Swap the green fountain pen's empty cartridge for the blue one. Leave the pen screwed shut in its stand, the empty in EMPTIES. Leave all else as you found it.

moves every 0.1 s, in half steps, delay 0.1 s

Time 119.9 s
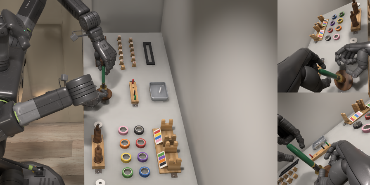C543 R479821595544526586589500454015t517526606i517568607m506543574r490540566l479539560e467758522 L482802602500600501419500559013t515473624i515433625m506457574r490460566l478460559e411736673

L499498497500422500500e496454461
L499498497500420500500e519476469
L501498498500412500500e539488468
L501496498498412499500t500498501i500504500e551496467
L499498497498442499500t499496501i500505500e541506479
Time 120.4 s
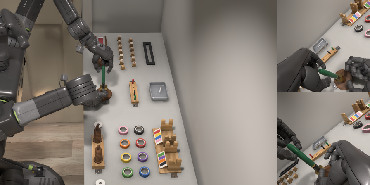C543 R479821595544526586589500454015t517526606i517568607m506543574r490540566l479539560e467758522 L482802603500600500401500489013t516473624i515434626m506456574r490460566l479461560e417730663

L497498496500476500500i500505500e521512497
Lt500494500i501506500
L498500499500498500500t500494500i500506500e510514507
L499500497t500494500i500506500e512514508
L497502496500508500500t500496499i500504499e513528519
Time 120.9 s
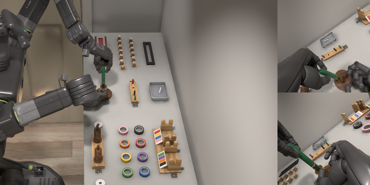C543 R479821595544526586589500454015t517526606i517568607m506543574r490540566l479539560e467758522 L483802603500600500402500478004t515467625i515440626m506456574r490460566l479461560e421733664

L497502496502548501500t501489496i502511496m500500498r500499498l500500498e507572561
L498502499502586501500t502482493i503517492m500500497r500500497
L499502502500600500500t502481492i503518492l501500497
L497500501498596499500t501480493i503519493m500500497r500500497
L499498497498594499500m500500497r500500497l501499497
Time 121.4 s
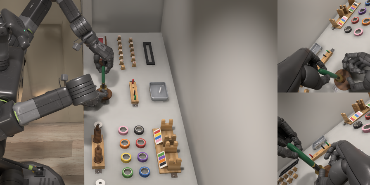C543 R479821595544526586589500454015t517526606i517568607m506543574r490540566l479539560e467758522 L482802603500600501409500542002t515466624i516441625m506456571r490460563l479461557e418751679

L500498496500590500500t501481494m500500497e514574527
L499500497500590500500m500500497r500500497l500500498e533584515
L498500499500598500500m500500497l500500498e547586502
L497500501500604500500
L498500499500610500500m500500497r500499498l500499498
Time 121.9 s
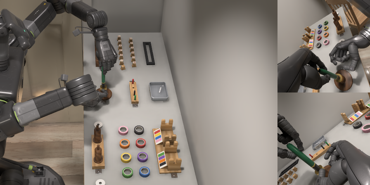C543 R479822595544526586589500454015t517526606i517568607m506543574r490540566l479539560e467759522 L482802603500600500473500596002t515466624i516442626m506456567r490460559l479460553e427770681

L499500497500612500500
L497500496500612500500e574512442
L497500496502612501500m500499497r499499498l500499499
L499500497503612499500e569486424
L499500497503610499500
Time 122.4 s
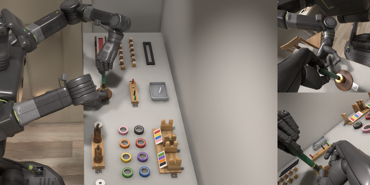C543 R479821595544526586589500454015t517526606i517568607m506543574r490540566l479539560e467758522 L482802602500600499566501575003t515466624i516441626m506455563r490459557l478459552e445772666

L499498497503600499500r500498499l500499499e551490429
L499500497503590499500e534462437
Re502500501 L497500496504586500500e512410437
L496498498505588498500e497376426
L498498499503584499500e490390427
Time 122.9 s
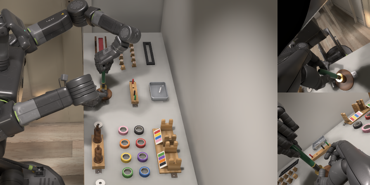C543 R479821595544526586589500454015t517526606i517568607m506543574r490540566l479539560e467758522 L482802602500600499600500501003t515466624i516441626m506455563r490457556l478458551e452757649

L500498500503556499500e492436452
hold
hold
L499498502500500500500
L498498499
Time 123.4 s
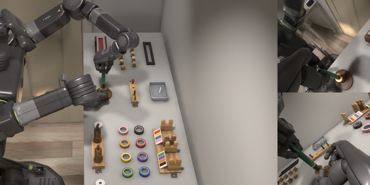C543 R479821595544526586589500454015t517526606i517568607m506543574r490540566l479539560e467758522 L483802603500600500597500477003t515466625i516441626m506455563r490457556l478458551e451748643

hold
Lt500486495i503515494
L499496497t500495499i501505499
L499494497500490500500t500501500i500499500
L497494496501454498500t500501500e490498517
L496496498501416498500t500502500i499498500e479494534
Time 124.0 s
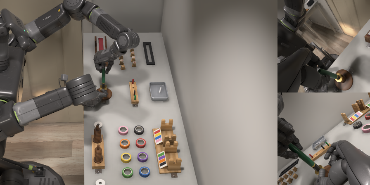C543 R479821595544526586589500454015t517526606i517568607m506543574r490540566l479539560e467758522 L483802602500600500599500483005t515467625i516440626m506455563r490457556l478458551e450748645

L498498499500396500500t500502500i499498500
L498498499498390499500t500505499i499494499m500500502r500501501l500501501e469524576
L498498499498390499500t500505499i500493499r500501502l501503503e462550595
L497496501498390499500t500504500i500495500m500501505r500502506l501503504e452554597
L498496499500390500500i500498500m500502508r500501504l501502505
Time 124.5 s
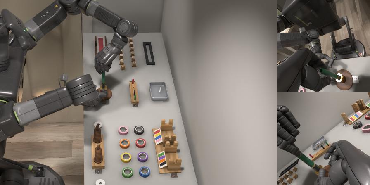C543 R479821595544526586589500454015t517526606i517568607m506543574r490540566l479539560e467758522 L483802602500600500572500569014t515473624i515434625m507455564r490458557l478460552e441755664

L497496496500390500500m500501505e427502570
L497496496498390499500r500502503e420484557
L496498498499392497500m500500502r500502503l500500502
L496498498501394498500r500501503e426468531
L499498497500398500500r500500502l500500502e433450511
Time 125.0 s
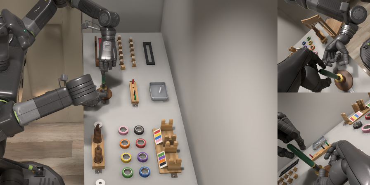C543 R479821595544526586589500454015t517526606i517568607m506543574r490540566l479539560e467758522 L482802603500600501481499598014t515474625i515433625m507456571r490461563l478461557e422751678

L500496496498404499500m500500502
L497498496498410499500m500500502r500500502l501500502
L497496496500416500500r500499501
L497496496500420500500r500499501e477430454
L499498497500422500500e496452461
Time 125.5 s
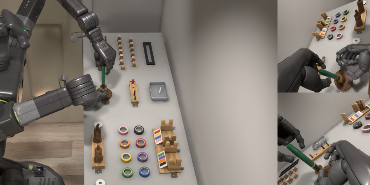C543 R479821595544526586589500454015t517526606i517568607m506543574r490540566l479539560e467758522 L482802602500600500416500554014t515474625i515433625m507457573r490460566l479461560e411733671

L499498497500420500500e517476468
L501498498500412500500e539488468
L501498498501412498500t500495500i500503500e551498467
L499496497501442498500t500494500i500505500e541506479
L497498496500476500500t500494500
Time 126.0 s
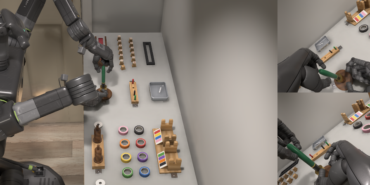C543 R479821595544526586589500454015t517526606i517568607m506543574r490540566l479539560e467759522 L483802602500600500401500484012t515472625i515434625m507457573r490460566l479461560e419731663

L496498498t500494500i500505500e513512506
L496502498500498500500t500495500i501505500e514516509
L499502497500498500500t500495500i501505500e514516509
L499502497500508500500t500496499i501504499e511528519
L497502496500548500500t500489496i501510496m500500498r500500498l500500498e502572561
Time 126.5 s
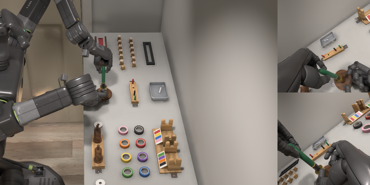C543 R479821595544526586589500454015t517526606i517568607m506543574r490540566l479539560e467758522 L483802602500600500402500478003t515466625i516439626m507457574r490460566l479461560e422735665

L496502498499586502500t501482493i502516493m500500497r500500497l500500497
L498502504500600500500t502481493i503518493l501500497
L499500502500598500500m500500497r500500497l501500497
L499500497500594500500m500500497r500500497
L500500496498592499500t501482493m500500497l500500497e511574527
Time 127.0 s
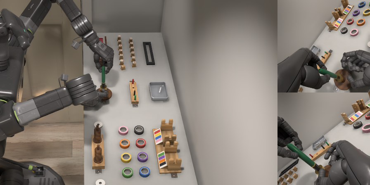C543 R479821595544526586589500454015t517526606i517568607m506543574r490540566l479539560e467758522 L482802603499600501413499549002t516465624i516440625m507456570r490460562l479461556e419754681

L500500496498594499500m500500497r500500497e531590519
L500500500500598500500e549588503
L500500500500604500500m500500497r500499497l500499498
L499500497498608499500
L497500496498612499500m500500497l500499498
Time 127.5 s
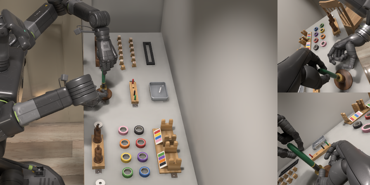C543 R479821595544526586589500454015t517526606i517568607m506543574r490540566l479539560e467758522 L483803603500600501481499598001t515464624i516440625m507456566r491460558l479460553e431771679

L497500496499614502500m500499498r499499499l500499499e574512442
L499500497499614502500
L500498496500614500500e572492423
L500498496500610500500m500499499r500499499l500499499
L497498496502602501500e552488427
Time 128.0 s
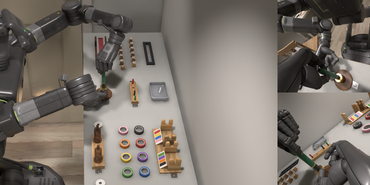C543 R479821595544526586589500454015t517526606i517568607m506543574r490540566l479539560e467758522 L483803603501600500573500569002t515464624i516440625m507455563r490459557l478459552e448772662

L497500496500592500500e531458439
L498500495500588500500e511408439
L497498496500588500500e497384430
L499498497502584501500e490392427
L498498499502554501500t501484495i502516495r500499499e491438454
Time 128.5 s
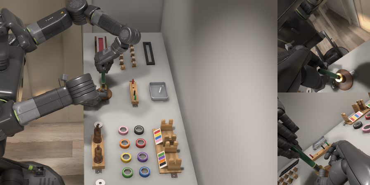C543 R479821595544526586589500454015t517526606i517568607m506543574r490540566l479539560e467758523 L482803602500600500600500493002t515464624i516440625m507455563r490458556l478458551e451751646

L499498497500522500500t502482494i503518494
Lt501485495i502515495
Lt501487495i502513495
Lt501485495i502515495
L499498497t501488496i502512496
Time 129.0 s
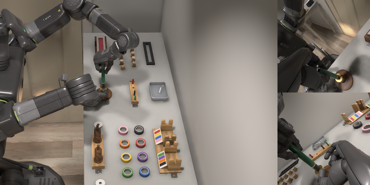C543 R479821595544526586589500454015t517526606i517568607m506543574r490540566l479539560e467758523 L482803603500600500597500477003t515465624i516440625m507455563r490457555l478458551e451748643

L499496497t500496499i500504499
L499494497500490500500t500501500i500499500
L496494498501454498500t500501500i500499500e491496515
L498496499501416498500t500501500i500498500
L498498499500396500500t500502500i499498500
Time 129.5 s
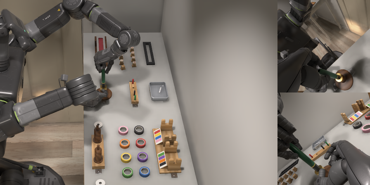C543 R479821595544526586589500454015t517526606i517568607m506543574r490540566l479539560e467758522 L483802602501600501600499507006t515467624i515438626m507455563r490457555l478458551e449748647

L498498499498390499500t500506500i499494500m500500502r500501501l500501501e466522577
L496498498498390499500t500506500r500501502e461544592
L496496498498390499500t500505500i500497500m499501505r500501505l501502505e453552595
L498498499500390500500m499502508r500501504l501501504
L498498499500388500500m500501505r500501507l501502504e427502570
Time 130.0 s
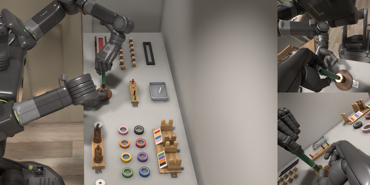C543 R479821595544526586589500454015t517526606i517568607m506543574r490540566l479539560e467758522 L483802603500600501548499588014t515473624i515432626m506456567r490459560l479460554e438756668

L497496496499390497500m500500502l500501505
L497496496499390497500m500500502r500501505e418476548
L497498496498394499500m500500502
L499496497498398499500e433450511
L499498497500406500500m500500502
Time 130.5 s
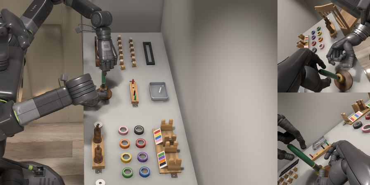C543 R479821595544526586589500454015t517526606i517568607m506543574r490540566l479539560e467758522 L483802603500600500455500589014t515473624i515433626m507456571r490460566l478461559e418749678

L497496496500412500500m500500502
L497498496500416500500
L497496496501418498500m500500502e475430455
L499496497501422498500e496456463
L499498497500420500500e516478470
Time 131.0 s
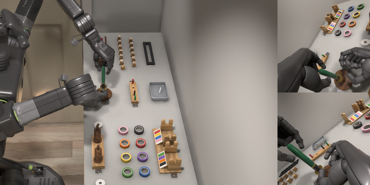C543 R479821595544526586589500454015t517526606i517568607m506543574r490540566l479539560e467758522 L482802602500600501406500535014t515473624i515433626m507457574r490460566l478461559e411732669

L499498497500410500500e539488468
L499498497498410499500t500496500i500504500e553498467
L499496497499442497500t500495500i500506500e542506480
L499498497500476500500t500495500
L498500499t500495500i501506500e512512503
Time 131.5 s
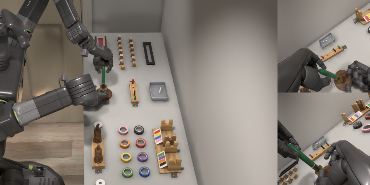C543 R479821595544526586589500454015t517526606i517568607m506543574r490540566l479539560e467758522 L483802602500600500402500479007t515469624i515437626m507457574r490460566l478461559e420731663

L496502498500498500500t500495500i501506500e512516508
Lt500495500i501506500e512518508
L499500497500508500500t500496498i500505498e511528519
L499502497499548502500t501489496i502511495m500500497r500499498l501499498e503572559
L498502499502586501500t502482493i503517492r500500497
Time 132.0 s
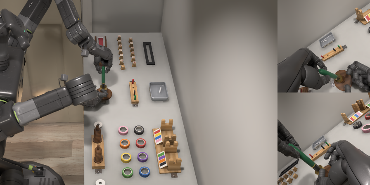C543 R479821595544526586589500454015t517526606i517568607m506543574r490540566l479539560e467758522 L482802602500600500400500491003t515467624i516441625m507457574r490460566l479461559e422740670

L499500502500598500500t502481493i503518493m500500497l501499497
L498498499500598500500i503517494m500500497r500500497
L497498496498594499500t501483494m500500497r500500497l500500498
L499498497498592499500m500500497l500500498e511576527
L499498497500590500500m500500497r500500497l500500498e533584515
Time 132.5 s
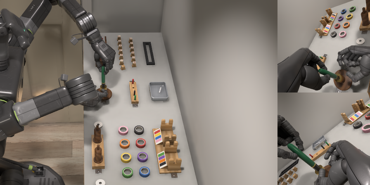C543 R479821595544526586589500454015t517526606i517568607m506543574r490540566l479539560e467758522 L482803602500600500428500570002t516466624i517441625m507456569r491460561l479460555e420759682

L498500499501596498500t501485495i502515494m500500497l500499498e548584501
L498500499501604498500t501483494i502518493m500500497r499500497l500499498
L498500499500608500500m500500497r499499497l500499498
L499498497500612500500m500500497l500499498
L497498496500612500500i503517493l500499498e575508440
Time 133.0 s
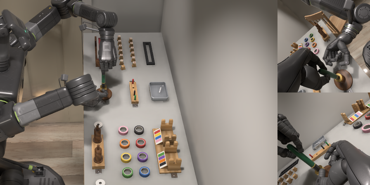C543 R479821595544526586589500454015t517526606i517568607m506543574r490540566l479539560e467758522 L483803603500600500512500599002t516466624i516441625m507456565r490459557l478459552e435773677

L497498496500612500500
L499498497503612499500m500499499r500498499e569490424
L499500497503608499500
L499498497503598499500e551488429
L499498497503588499500e531458439
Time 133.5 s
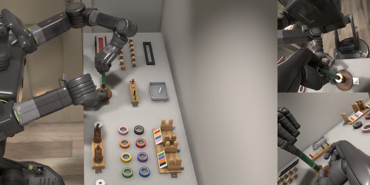C543 R479821595544526586589500454015t517526606i517568607m506543574r490540566l479539560e467758522 L482803602500600499589501546003t516466624i516442625m507455563r490457556l478458551e451772659

L499498497503584499500e510406441
L497498496503588499500e496378429
L498498499501586498500t500488496i502512496e489390429
L498498499501556498500t500490497i501510497e491436454
L500498500500522500500t500493498i501507498
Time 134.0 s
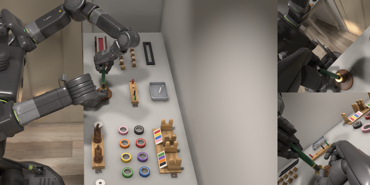C543 R479821595544526586589500454015t517526606i517568607m506543574r490540566l479539560e467758523 L482803602500600500598500478003t516466624i516441625m507455563r490457556l478458551e451749644

hold
Li501508497
hold
L497498496t500495498i501506498
L497496496t500498500i500502500
L497494496501492498500t500501500i500499500
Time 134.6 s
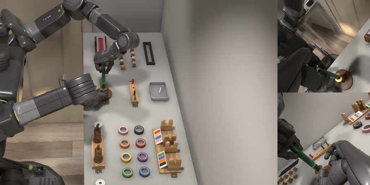C543 R479821595544526586589500454015t517526606i517568607m506543574r490540566l479539560e467758523 L483803602500600500597500477004t516467624i516441625m507455563r490457556l478458551e451749643

L498494499501454498500t500501500i500499500e491496515
L498496499500414500500t500502500i500498500
L498496499500394500500t500502500i500498500
L498498499498392499500t500505500i499494500m500500502r500501501l500501501e466524577
L496498498498390499500r500503503e460548594
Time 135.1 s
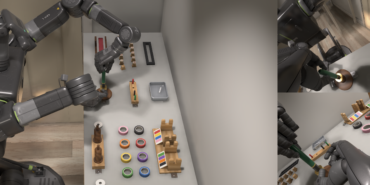C543 R479821595544526586589500454015t517526606i517568607m506543574r490540566l479539560e467758523 L483802602500600501593499536008t515469624i516438626m507455563r490457556l478458551e445750654

L496498498498388499500m500501507r500502506l501502505e453552595
L498496499500388500500m500501504l501501503
L498496499500390500500m500503505l501501506
L497496496498392499500m499501504r500500502e422488558
L497498496498390499500r500500502l500501504
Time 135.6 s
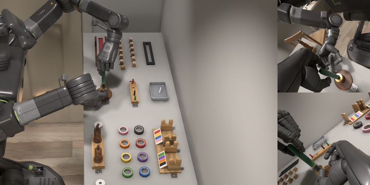C543 R479821595544526586589500454015t517526606i517568607m506543574r490540566l479539560e467758522 L483802603500600501520499598013t515473624i515433626m507458570r490459562l479460556e430755674

L496498498501394498500r500500502l500500502e425462529
L498498499501398498500m500499502r500500502
L499496497498404499500r500500502e442436492
L498496495498410499500r500500502
L497496496500416500500m500499502
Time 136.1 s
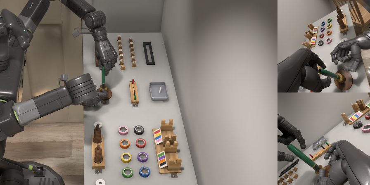C543 R479821595544526586589500454015t517526606i517568607m506543574r490540566l479539560e467758522 L483802603500600500435500576014t515473624i515432626m506457573r490460565l478461559e413741675

L497498496500420500500e479438459
L499498497500422500500e499464469
L499498497500420500500e520482472
L501498498500412500500e539490468
L499496497501412498500t500497500i501504500e553498467
